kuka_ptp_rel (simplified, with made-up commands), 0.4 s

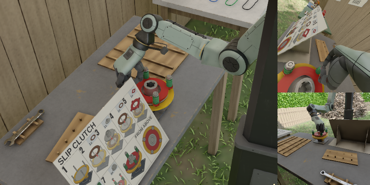R joints -74 23 74 34 -83 -68, 116 574 142, 0 0 -100, -79 62 0, 3, tips 23 39 128, 24 71 130, 8 52 80, -13 49 72. Torso joints 833. Base. Camera -866 82 1149, 66 31 -69, 37 -93 -6

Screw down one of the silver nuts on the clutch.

PTP_REL {A1 -3.76, A2 -8.16, A3 11.98, A4 -14.04, A5 11.88, A6 32.29}
GRIP(0.0)
SET_middle({middle_x 0.0, middle_y 0.5, middle_z -1.4})
SET_ring({ring_x 0.0, ring_y 1.3, ring_z -3.3})
